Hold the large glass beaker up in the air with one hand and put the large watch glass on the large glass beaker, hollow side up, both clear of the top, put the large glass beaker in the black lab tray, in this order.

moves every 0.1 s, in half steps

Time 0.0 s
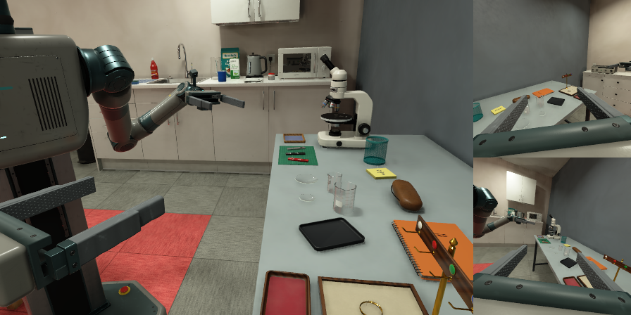C520 R458543343552507585586499448128e355577317 L491544502562507422423490437128e376583554

R497498500 L497498500500500500475
L507506499503498503500
L523518497507494507500
L542536495513488516500
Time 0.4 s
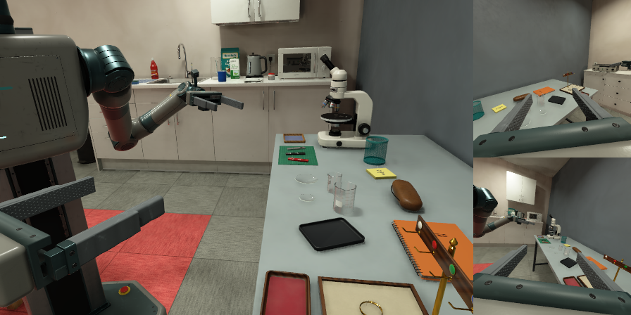C520 R458543343552507585586499448128e355577317 L493546502563510423424490436103e377582555

L565554492518482524500
L581568491524476530500e553444565
L588574489527474533500e582466552
L589576491528472534500e606482539
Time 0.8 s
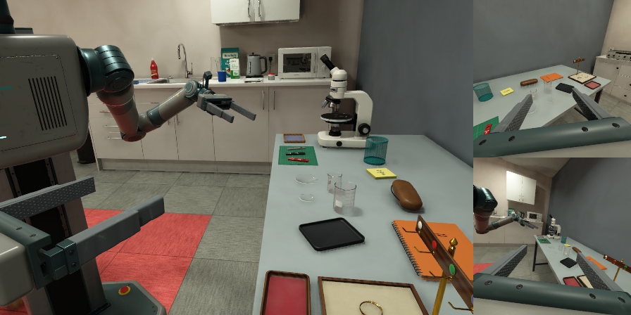C520 R458542343552507585586499448128e355576317 L506557500568530433434487426103e385576564

L589576494528472534500e620488531
L589574494528470534500
L588572495528470534500
L588572495529470533500
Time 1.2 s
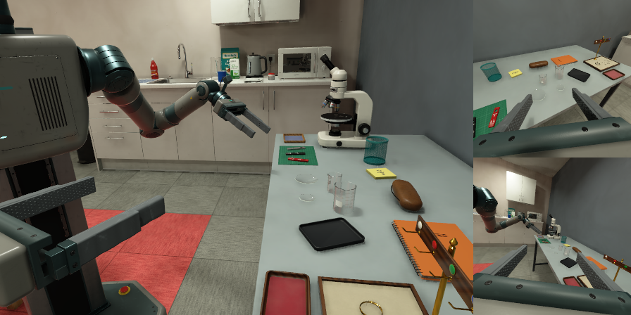C520 R458543343552507585586499448128e355576317 L520569498569552450448488415103e404574568

L589572496529470533500
L591576495531472534500
L593582492529472536500e670448496
L595590491528474531500e663438491
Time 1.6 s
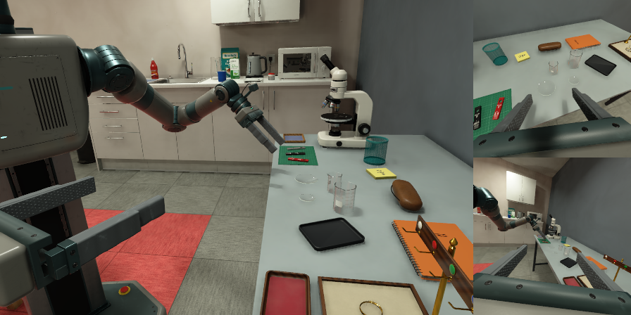C520 R458543343552507585586499448128e355576317 L535583497564571471464494407103e430568568

L595596491524476527500e650432487
L584590491518482519500e618446483
L567576491511490511500
L541552493
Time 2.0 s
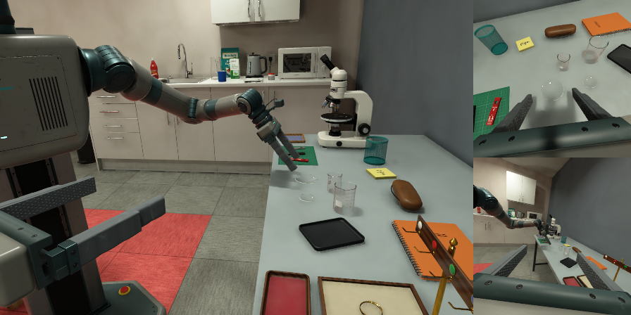C520 R458543343552507585586499448128e355577317 L549597495558580484473500404103e450559565

L520530495
L506512497500500500500
hold
hold
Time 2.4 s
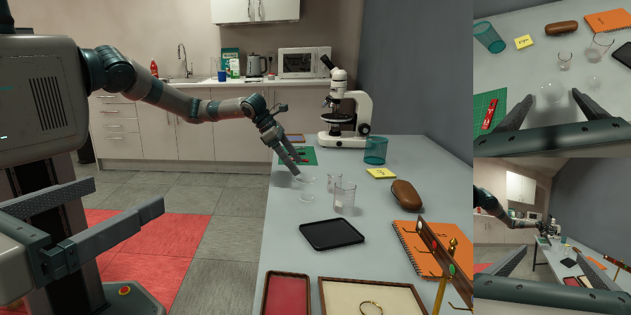C520 R458543343552507585586499448128e355577317 L551600494557580484473500404103e453559564

hold
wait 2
L497494500
L496492499
hold
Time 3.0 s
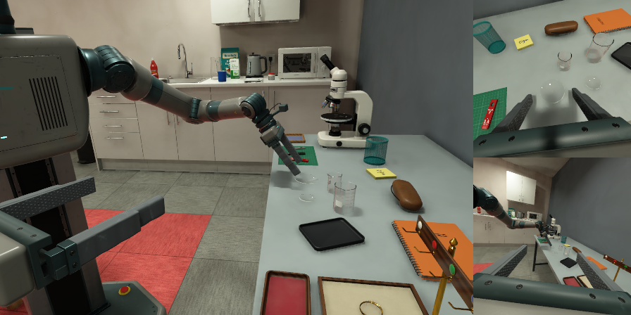C520 R458543343552507585586499448128e355577317 L551599494557580484473500404103e453559564

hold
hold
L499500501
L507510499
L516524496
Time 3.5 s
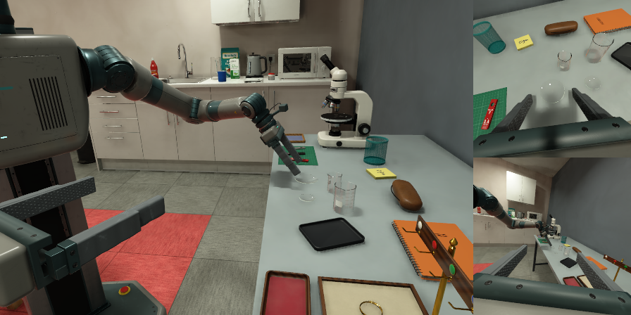C520 R458543343552507585586499448128e355577317 L551600494557580484473500404103e453559564

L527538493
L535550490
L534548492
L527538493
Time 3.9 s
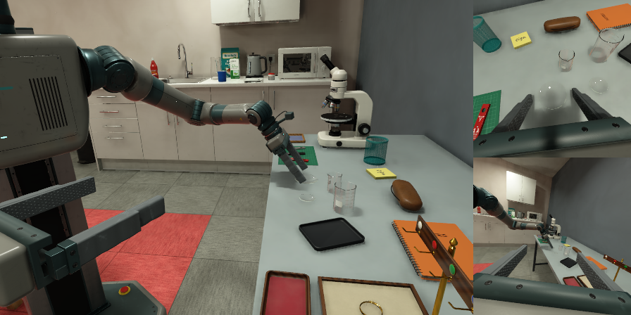C520 R458543343552507585586499448128e355577317 L556607493557580484473500404103e456561561

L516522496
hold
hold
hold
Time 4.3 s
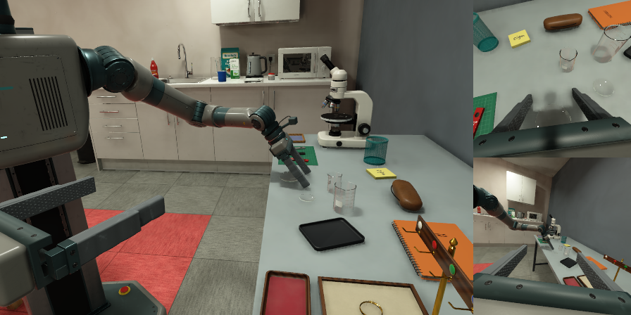C520 R458543343552507585586499448128e355577317 L558610492557580484473500404103e457562560

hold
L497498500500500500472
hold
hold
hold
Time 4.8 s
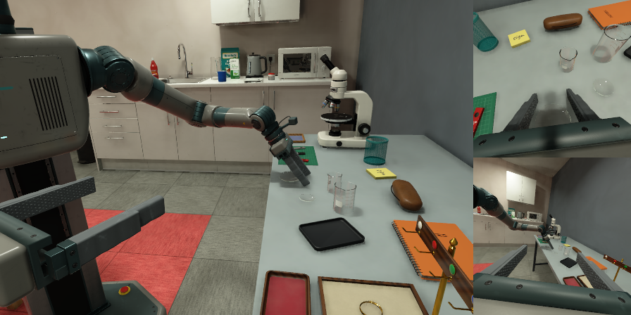C520 R458543343552507585586499448128e355577317 L558610492557580484473500404075e457562560

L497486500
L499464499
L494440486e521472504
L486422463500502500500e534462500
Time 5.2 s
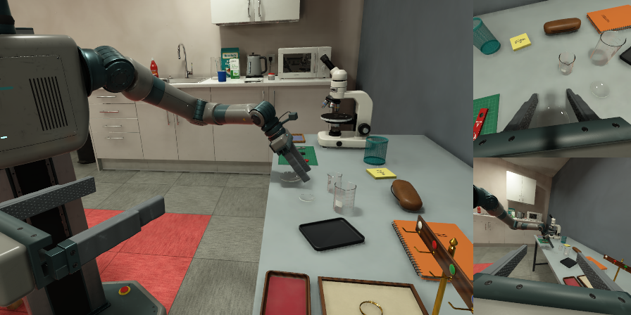C520 R458543343552507585586499448128e355577317 L558606492557580484473500404075e458560560

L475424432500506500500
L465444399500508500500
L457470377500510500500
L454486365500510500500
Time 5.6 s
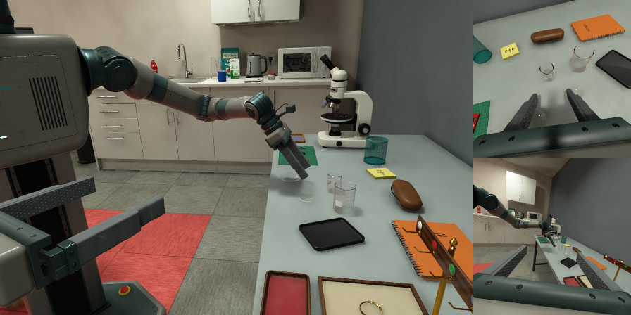C520 R458543343552507585586499448128e355576317 L554597478557580482470500405075e465556558

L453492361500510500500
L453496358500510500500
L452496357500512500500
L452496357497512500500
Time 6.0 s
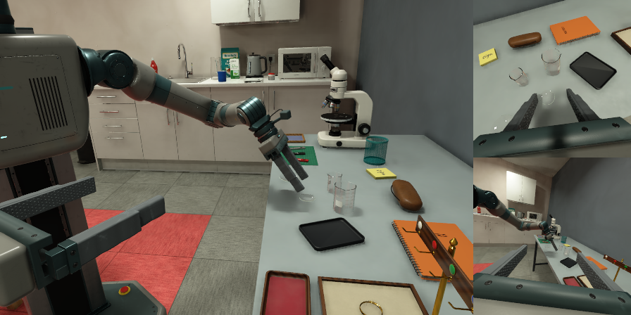C520 R458543343552507585586499448128e355576317 L545597453556581480465501406075e475559546

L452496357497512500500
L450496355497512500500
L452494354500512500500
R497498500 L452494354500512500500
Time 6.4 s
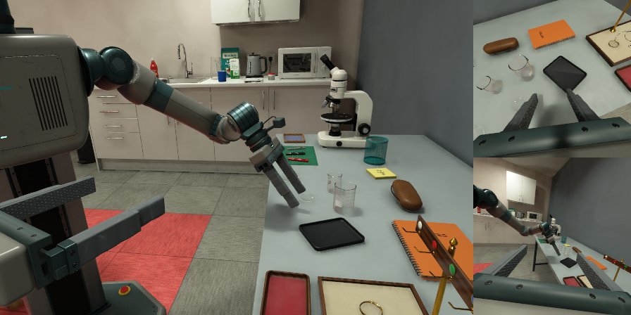C520 R458543343552507585586499448128e355576317 L537597430554581476459500409075e481570527

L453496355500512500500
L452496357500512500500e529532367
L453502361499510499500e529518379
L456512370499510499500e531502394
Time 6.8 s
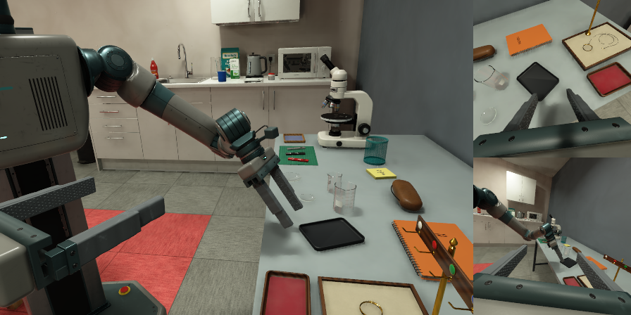C520 R458543343552507585586499448128e355577317 L530597407553581473454501411075e486576505

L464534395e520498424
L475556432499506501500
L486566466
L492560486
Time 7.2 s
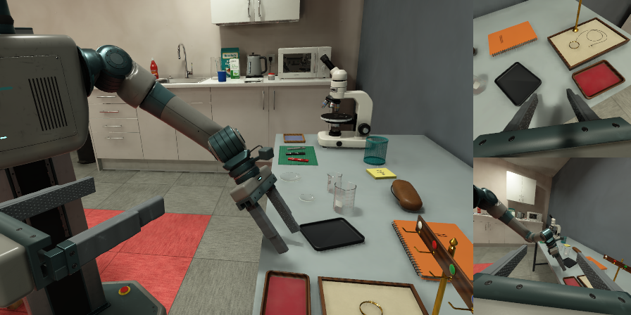C520 R458543342552507585586499448128e355577317 L526604396552581472451501413075e487577496

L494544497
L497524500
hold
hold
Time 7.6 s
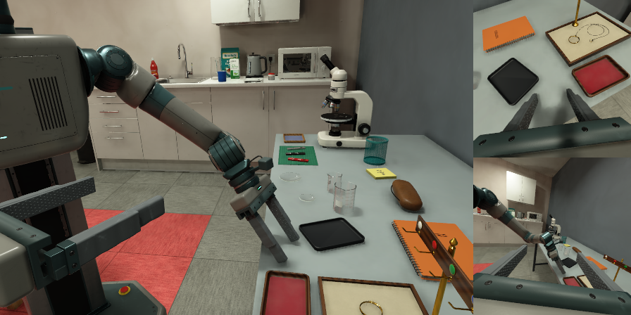C520 R458543343552507585586499448128e355577317 L526610396551581471451500413075e485579497

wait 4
L499498501
hold
hold
L491480506500500500528
L486460514
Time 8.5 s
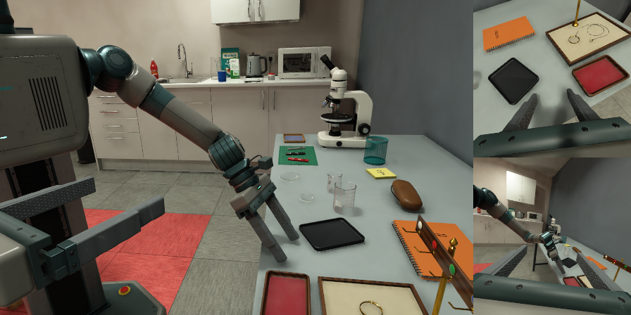C520 R458543342552507585586499448128e355577317 L525609396551581471451500413092e485579497

L480434534499498499500
L480422562501496499500
L488434593501494499500
L499456619500490500500
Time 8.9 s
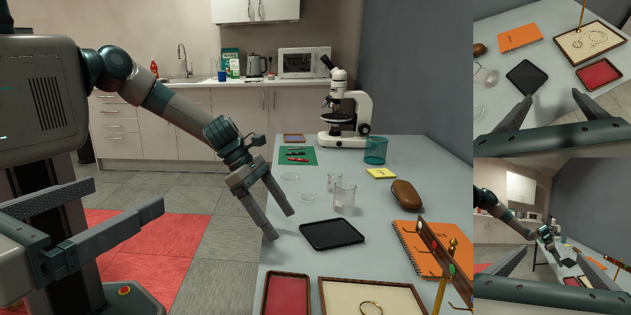C520 R458543342552507585586499448128e355577317 L523598407553580472453500412103e488575503

L507478636500488500500
L513490642500488500500
L514494643501488501500
L516496644501488501500
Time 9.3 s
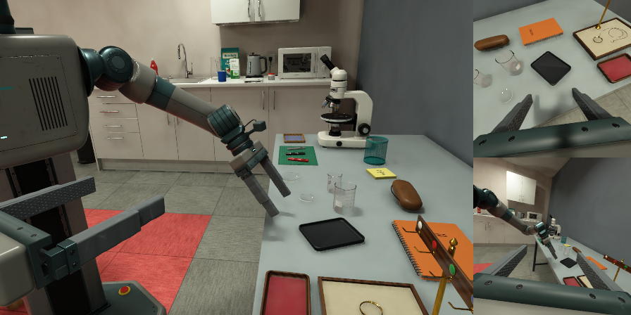C520 R458542343552507585586499448128e355577317 L526597429554580475459500409103e485566525

L516496644501488499500
L516496639501488499500
L513496619501490499500e481368609
L511496596500492500500e488370582
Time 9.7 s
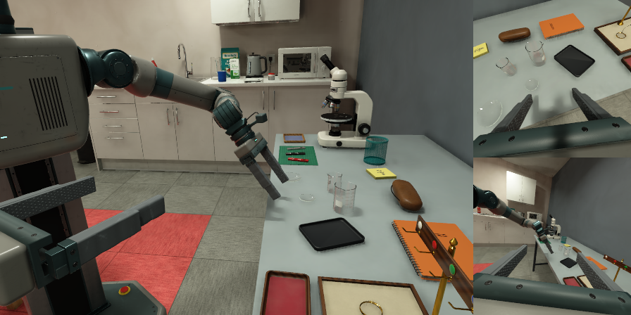C520 R458542343552507585586499448128e355577317 L529597451556580479465500406103e481548547

L508494579500492500500e502354557
L506494572e515320535
L507494567501494499500e531286506
L504496561501496501500e534288480
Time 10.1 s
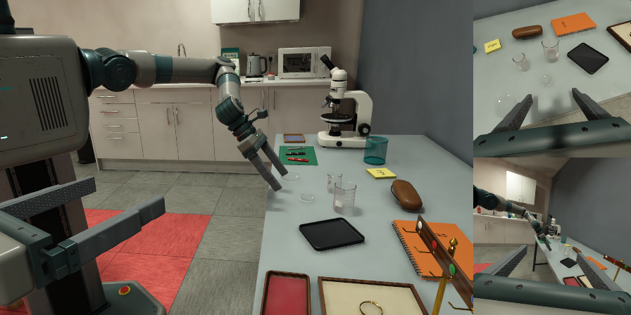C520 R458542343552507585586499448128e355577317 L531597462557580481468500405103e483520555

L502496559501496501500
L504494561501496501500
L505496571501494501500
L508496593500492500500
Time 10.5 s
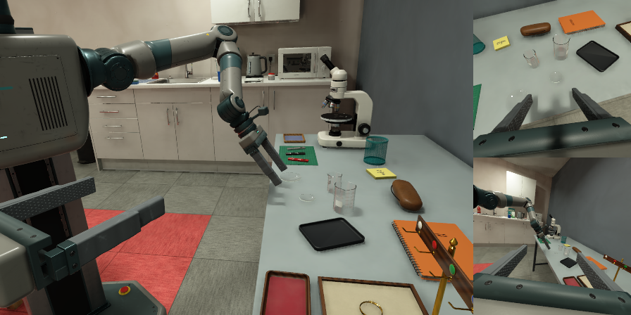C520 R458543343552507585586499448128e355577317 L532597472557580482470500404103e485493551

L512496617500490500500
L514496634500488500500e455416517
L514498634501488501500e446446533
L515508609501490501500e454486539
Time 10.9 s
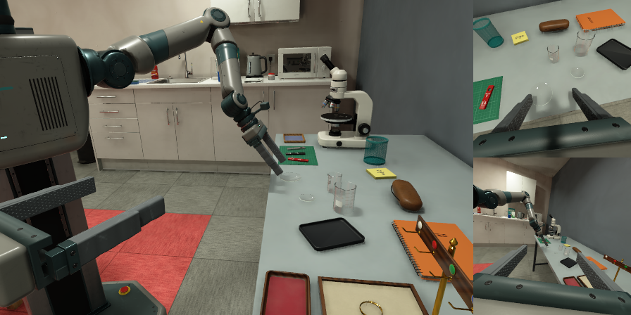C520 R458543343552507585586499448128e355577317 L535596489558580485475499403103e479478553

L514514576e469510534
L510514544
hold
L499502507501498499500
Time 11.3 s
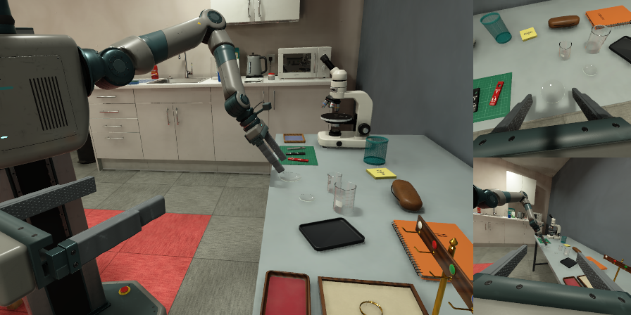C520 R458543343552507585586499448128e355577317 L537599499558581487478500403103e475479558

hold
hold
hold
L507510499e504524504
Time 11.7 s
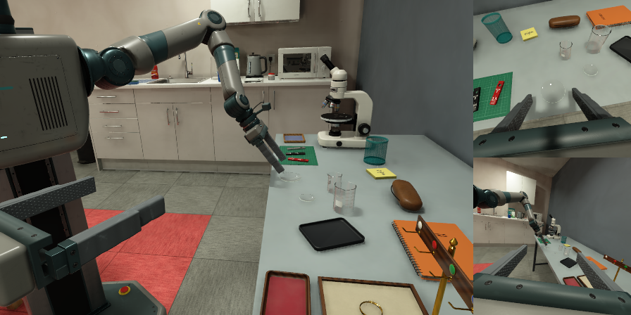C520 R458543343552507585586499448128e355577317 L537599499558580487478500402103e475480558

L518524496e508546509
L530542493
L535552490
L534552492
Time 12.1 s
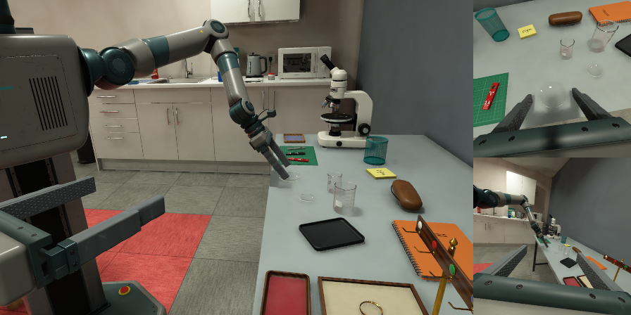C520 R458542343552507585586499448128e355576317 L542606498558580487478500402103e477488559

L528540492
L516524496
hold
L500502500
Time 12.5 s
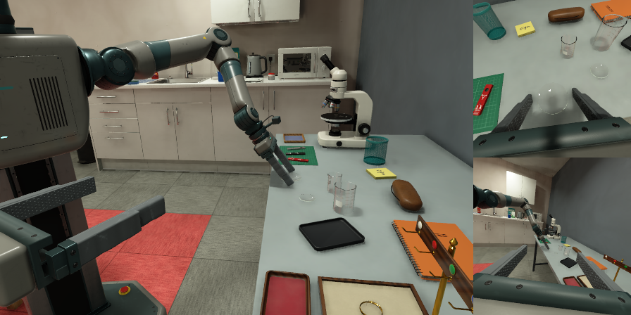C520 R458543343552507585586499448128e355576317 L545610497558580487478500402103e479494558

hold
hold
hold
L497498500500500500472
hold
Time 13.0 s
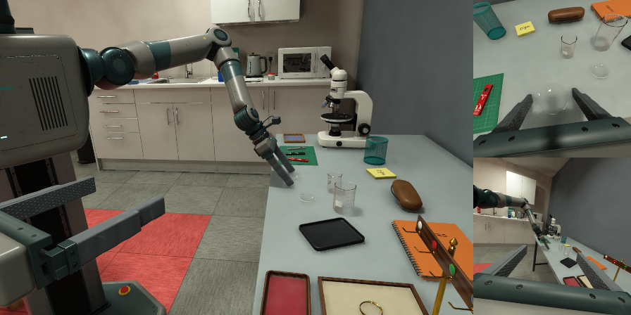C520 R458543343552507585586499448128e355576317 L545610497558580487478500402088e479495558

hold
hold
hold
L497496500500500500495
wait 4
L499476499
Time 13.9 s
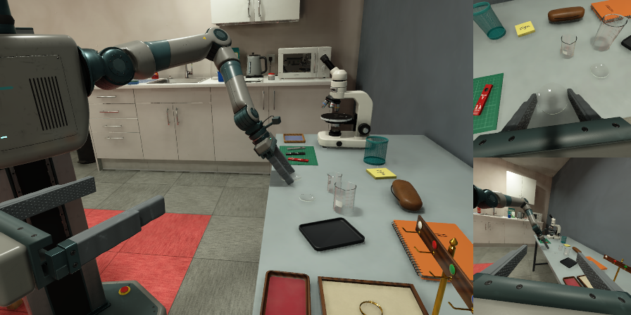C520 R458543343552507585586499448128e355576317 L545610497558580487478500402079e479495558

L497452494
L493428473500502500500
L489418446500504500500
L482434411500508500500
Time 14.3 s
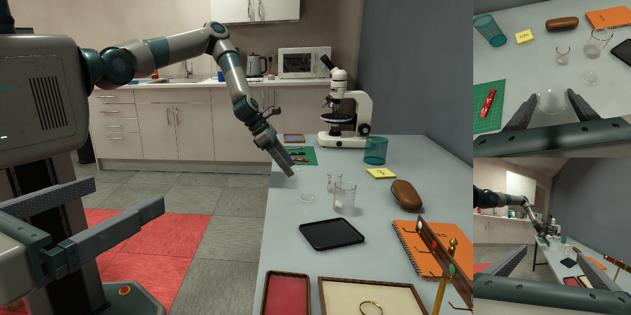C520 R458542343552507585586499448128e355576317 L545602493558580487478500403079e478489558

L478458381500510500500
L474482363500512500500
L473492356500512500500
L473496353499514499500
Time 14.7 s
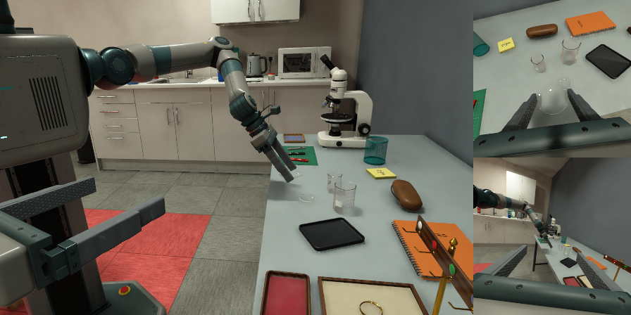C520 R458543343552507585586499448128e355576317 L540597471557581484471501404079e482502557

L472496351499514499500
L472496351499512499500
L472496348499512499500
L472496348500512500500
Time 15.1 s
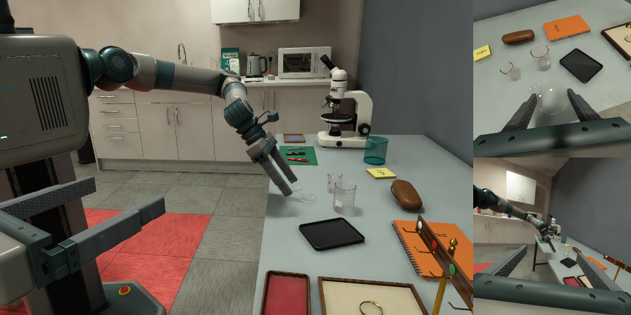C520 R458543343552507585586499448128e355576317 L536597447555581479465500406079e488531547

L472496348500514500500
L472496348500514500500
L472496348499514499500
L470496350499512499500
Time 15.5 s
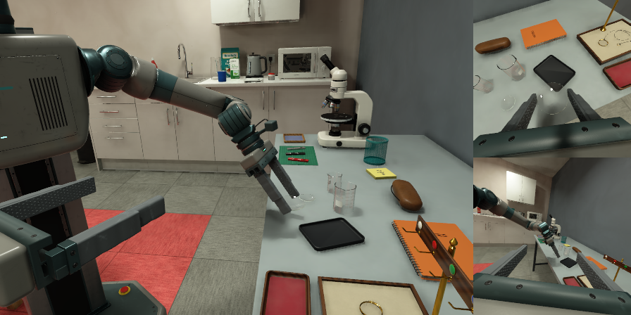C520 R458543343552507585586499448128e355576317 L532597423553581475458500409079e493553526

L472496351499512499500
L473506358499512499500
L476520373499512499500
L480544408
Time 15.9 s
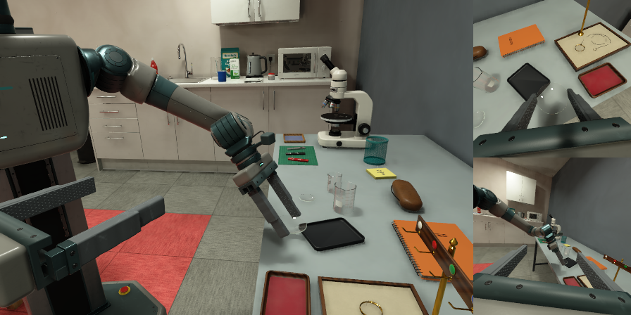C520 R458543342552507585586499448128e355576317 L527599401552581472452500412079e495564504

L486562446
L492564477
L494556491
L497534497
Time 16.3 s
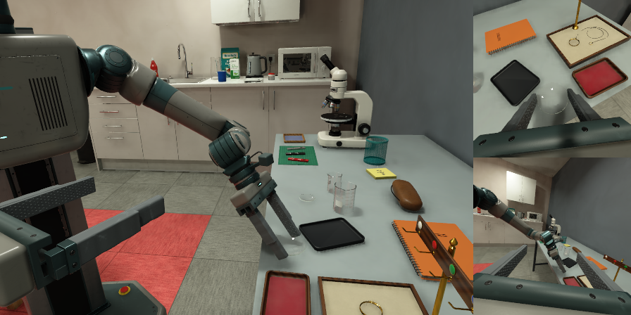C520 R458542343552507585586499448128e354577317 L526609396552580471451500413079e492570499

hold
hold
hold
hold
R499498501500500500475 L499498501500500500514
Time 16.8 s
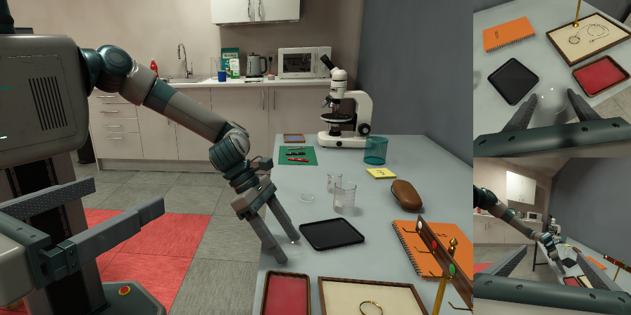C520 R458543342552507585586499448128e354577317 L526610396552580471451500413079e491571499

hold
hold
hold
R499500501 L497494500
R508508511497504503500 L491482503
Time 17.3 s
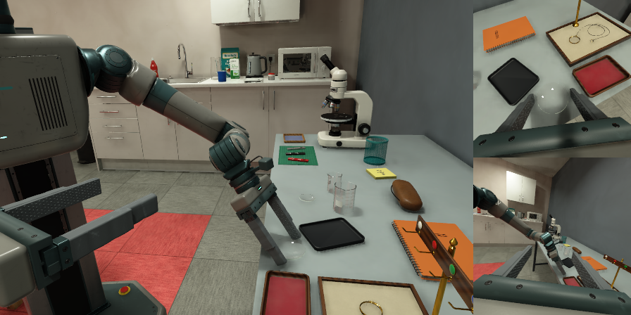C520 R458543343552507585586499448103e355577317 L526610396552580471451500413093e491571499

R522520526493508507500 L487466507
R545538546486514514500 L481444515e516476504
R563554561480518520500 L480428525500502497500
R577566573477522525500 L497424545499502496500
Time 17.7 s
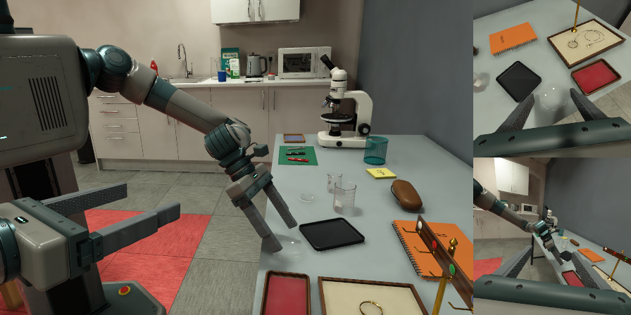C520 R465548348556516581582502443103e356577318 L524603398552580470451500413093e493568501

R583570578474526528500 L518434567496504493500
R583572581473526529500 L540448584493504490500
R583572581471528528500e555492522 L556460594493506487500
R583574578471528528500 L563468598492506486500
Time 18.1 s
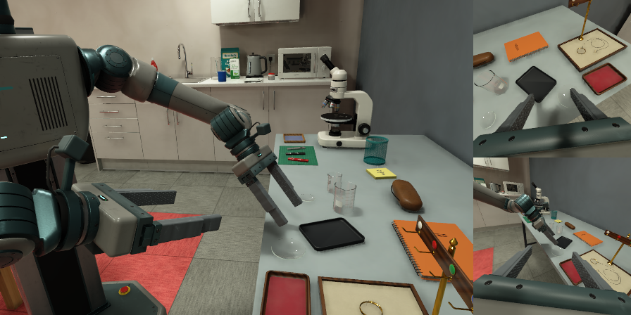C520 R480562362562539568572506431103e362576320 L531594411556576466449500414093e494559515

R581572577473528527500 L567468597492506486500
R580572576473528527500 L567468597492506486500
R580572576471526528500 L567468597492506486500
R580572576473526529500 L567470600492508486500
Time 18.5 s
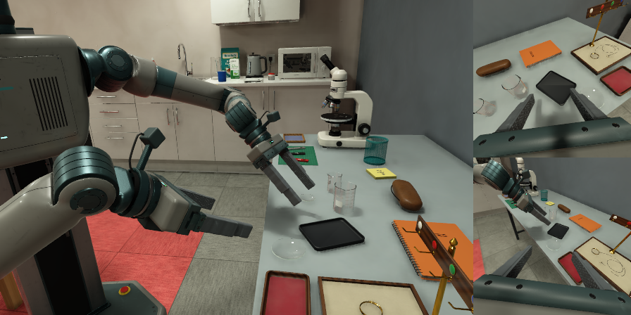C520 R494574374563558552560505420103e374574326 L542589427560570461446500416093e491546535

R580572576474526528500e601476572 L567470600492508486500
R579576574474526525500 L568470598492508486500
R577578570476524524500 L570474594492506486500
R577582564480520520500 L576486583492506486500
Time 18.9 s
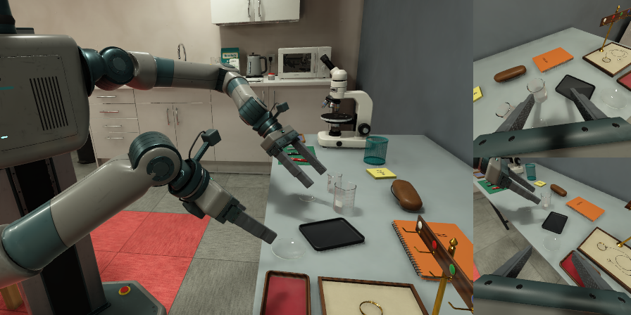C520 R506585385560571537550503413103e390570337 L553586441563564456443500418093e486525550

R573582557484516515500 L576500569493506487500
R560572544490510510500 L565514540494504491500
R545558531 L548522515
R525538517 L525518500
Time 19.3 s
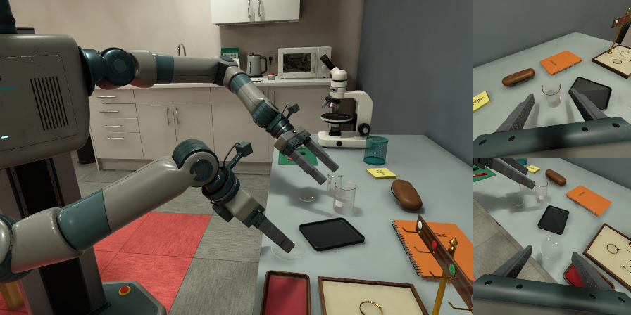C520 R518598393557578528543500410103e400568348 L565588448565559452441499420093e485519553

hold
hold
hold
L499498501
hold
